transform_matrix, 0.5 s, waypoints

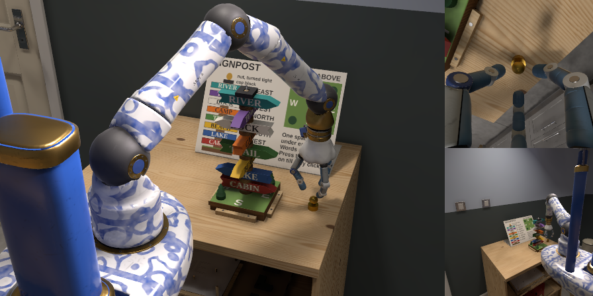R 506 -282 830, 0 0 -100, 13 -99 0, 43, tips 0 -30 147, 25 15 147, -26 14 147. Base. Camera -704 -517 1666, 80 32 -51, 37 -93 -2
matrix: 0.991 0.131 -0.002 0.506 0.131 -0.991 -0.002 -0.282 -0.002 0.002 -1.000 0.830; gripper: 0.043; thumb: 0.000 -0.030 0.147; index: 0.025 0.015 0.147; middle: -0.026 0.014 0.147
base: 0.000 0.000 0.000

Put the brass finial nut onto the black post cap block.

matrix: 0.991 0.131 -0.001 0.506 0.131 -0.991 -0.002 -0.282 -0.002 0.002 -1.000 0.784; gripper: 0.044; thumb: 0.000 -0.028 0.147; index: 0.025 0.014 0.147; middle: -0.025 0.014 0.147
